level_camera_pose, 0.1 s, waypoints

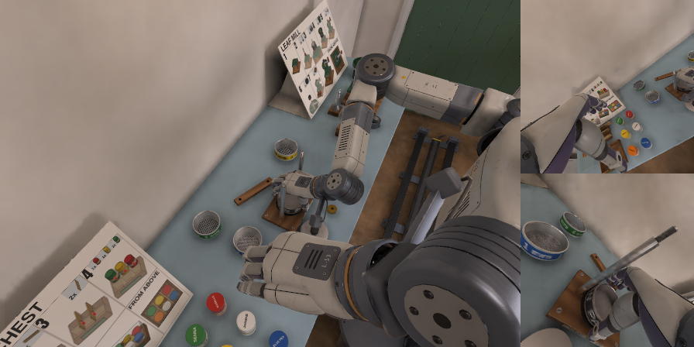R 65 760 487, -8 98 21, -86 -18 49, 92, tips 15 -7 125, 21 100 125, 4 101 125, -13 100 122, -28 100 104. L 38 387 123, 0 100 0, 87 0 -50, 96, tips 15 12 123, 21 -106 124, 4 -106 125, -13 -107 122, -28 -104 102. Base. Camera 1657, -3 79 61, 100 3 0
R516690372492598521414482549092t500500500i500500500m500500500r500500500l500500500 L509597281500600500587500450096t500500500i500500500m500500500r500500500l500500500 B500500500

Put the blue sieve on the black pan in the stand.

Rm500501500 L508599280
